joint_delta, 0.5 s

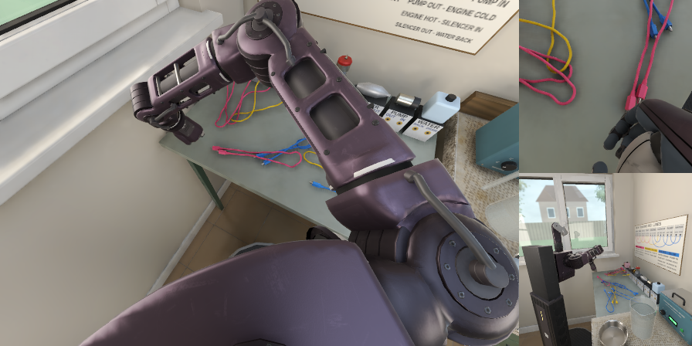R joints 100 0 -119 82 -97 72 44, 554 54 74, 70 24 -68, -41 -64 -65, 7, tips 15 25 91, 15 54 92, 5 37 62, -8 34 56, -18 33 51. Torso joints 635. Base. Head -19 62. Camera 112 -22 517, 44 -16 -88, -33 -94 0

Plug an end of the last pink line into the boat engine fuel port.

R527552481579506507225502t500498500i500501500m500500500r500500500l500500500 B500500500 E501500
